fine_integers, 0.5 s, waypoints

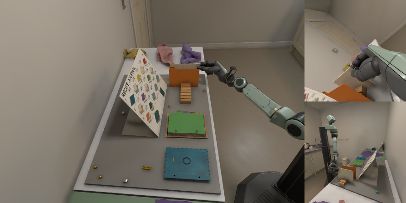R 101 -745 125, 67 -74 -1, -74 -67 0, 0, tips 19 48 148, 30 65 150, 9 65 149, -13 46 70. Base. Camera 875 8 817, -36 -65 -67, -83 55 -8
10115,-74465,12482,17376,-7687,17243,0,1935,4788,14784,3013,6470,14967,870,6521,14934,-1334,4550,7046,0,0,0

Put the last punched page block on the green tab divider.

9988,-74521,30034,17267,-9001,18468,0,2249,7399,13675,2733,5066,14379,713,5240,14309,-1336,4541,7044,6,1,3
